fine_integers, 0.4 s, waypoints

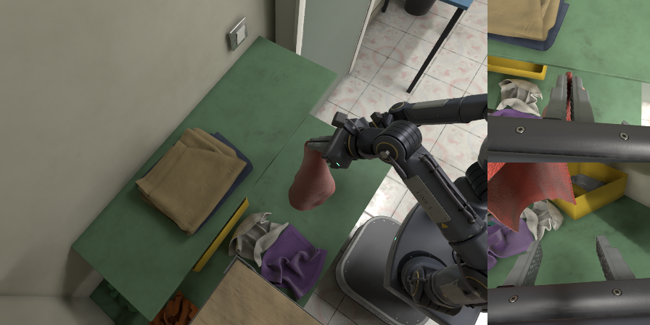R 503 -44 1039, 50 79 -36, 84 -54 0, 61. L 537 134 1336, 70 6 -71, 9 -100 0, 4. Base. Camera 410 489 2070, 31 -27 -91, -80 -59 -10
50318,-4386,103925,-19483,-10687,-13300,6117,53735,13360,133638,-28687,-1265,-11893,422,0,0,0

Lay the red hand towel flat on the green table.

57234,4282,103611,-18024,-12333,-12194,6117,53746,13367,133641,-28686,-1213,-11888,166,1,-2,-1
